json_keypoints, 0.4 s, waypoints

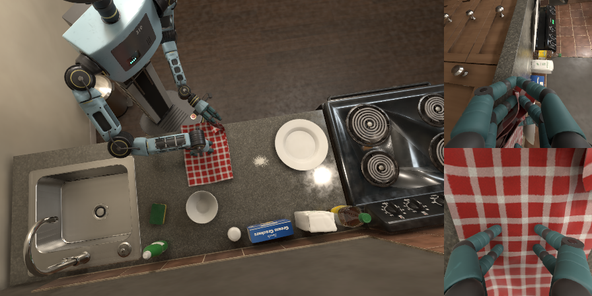R 498 -139 927, 1 -1 -100, 71 71 0, 50, tips 19 -33 130, 19 33 131, -19 33 131, -19 -33 131. L 467 32 933, 97 -5 -25, 25 -2 97, 0, tips 18 2 132, 19 -7 132, -19 -8 133, -19 8 133. Camera 740 -278 2153, -13 17 -98, 81 59 -1
{"right": {"points": [497.7, -137.9, 1047.3, 473.7, -163.4, 927.4, 523.2, -113.9, 927.3], "thumb": [18.6, -33.0, 130.3], "index": [18.6, 33.3, 131.1], "middle": [-18.6, 33.1, 131.2], "ring": [-18.6, -33.1, 131.3]}, "left": {"points": [351.1, 38.0, 962.2, 469.7, 32.0, 942.2, 464.8, 32.3, 922.8], "thumb": [18.2, 2.0, 131.5], "index": [18.6, -7.3, 132.1], "middle": [-18.6, -8.1, 132.8], "ring": [-18.6, 7.7, 132.8]}}

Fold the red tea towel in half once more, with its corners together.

{"right": {"points": [497.7, -137.6, 1045.6, 473.6, -163.4, 925.7, 523.1, -113.8, 925.5], "thumb": [18.6, -32.9, 131.3], "index": [18.6, 33.3, 130.1], "middle": [-18.6, 33.7, 131.2], "ring": [-18.6, -32.8, 131.0]}, "left": {"points": [361.2, 51.4, 959.8, 479.9, 44.3, 940.3, 475.0, 44.5, 920.9], "thumb": [18.3, -22.9, 115.2], "index": [18.6, 28.5, 105.6], "middle": [-18.6, 31.4, 104.8], "ring": [-18.6, -31.3, 103.8]}}
